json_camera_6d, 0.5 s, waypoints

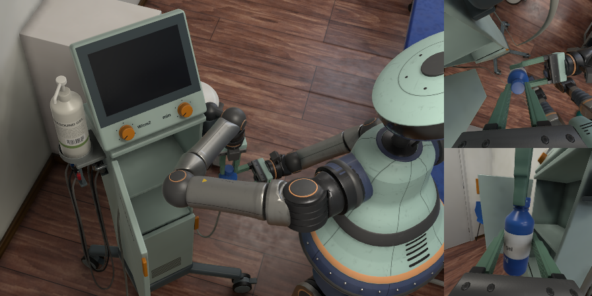R 13 109 1882, -93 28 -23, -36 -75 55, 53. L 20 62 1821, -5 60 80, 98 -14 16, 28. Camera 2414, 5 -60 -80
{"right": {"position": [0.013, 0.109, 1.882], "rotation": [0.021, -0.598, -0.802, -0.364, -0.752, 0.550], "gripper": 0.053}, "left": {"position": [0.020, 0.062, 1.821], "rotation": [-0.207, -0.788, 0.580, 0.977, -0.140, 0.160], "gripper": 0.028}}

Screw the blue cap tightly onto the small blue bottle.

{"right": {"position": [0.013, 0.109, 1.881], "rotation": [0.020, -0.597, -0.802, -0.371, -0.749, 0.549], "gripper": 0.048}, "left": {"position": [0.021, 0.063, 1.821], "rotation": [-0.257, -0.781, 0.569, 0.965, -0.180, 0.189], "gripper": 0.000}}
